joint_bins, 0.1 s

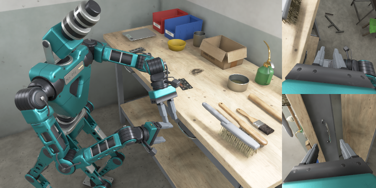R joints 19 7 -17 107 -135 64 66, 528 -21 847, 57 71 -41, -31 -28 -91, 70. L joints 81 6 -59 81 60 -87 -157, 551 -74 984, 40 -36 -84, -67 -74 0, 30. Torso joints 101. Camera 680 -776 1614, -27 76 -59, 95 32 -2

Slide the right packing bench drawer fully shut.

done
